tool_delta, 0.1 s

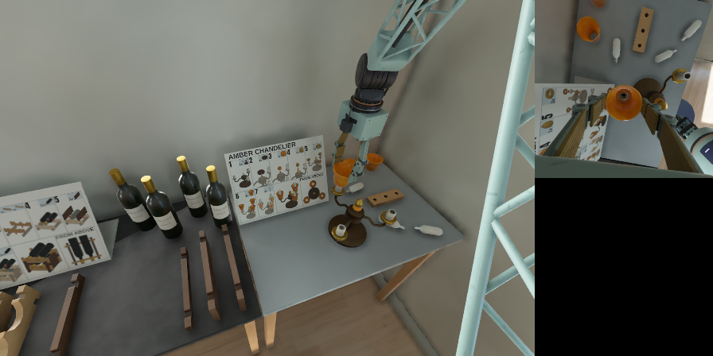R 287 537 614, 0 100 -1, 39 -1 -92, 84. Base. Camera 780, 0 69 72, 100 0 0

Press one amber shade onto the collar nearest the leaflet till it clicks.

R500500500500500500492 B500500500
